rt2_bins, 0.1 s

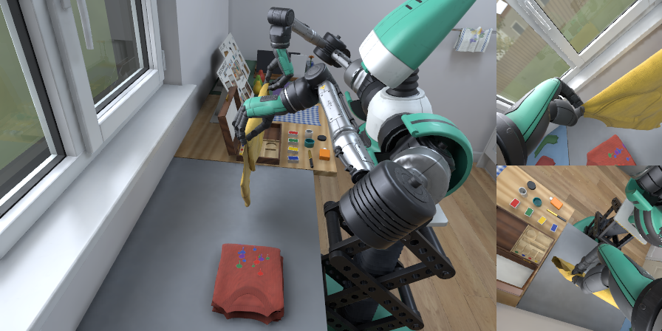R 389 -266 380, 55 -5 -84, -83 6 -55, 0, tips 14 36 124, 21 48 125, 8 50 126, -12 47 122, -28 49 109. L 421 117 387, 28 -2 -96, -95 10 -28, 0, tips 15 -44 121, 16 -58 126, 5 -57 126, -12 -50 122, -28 -52 109. Base. Camera 356 834 783, 7 -83 -56, -99 -11 4

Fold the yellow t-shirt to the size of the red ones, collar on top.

0 128 128 128 128 128 128 255 128 128 128 128 128 128 128 128 128 128 128 128 128 128 128 128 128 128 128 128 128 255 128 128 128 128 128 128 128 128 128 128 128 128 128 128 128 128 128 128
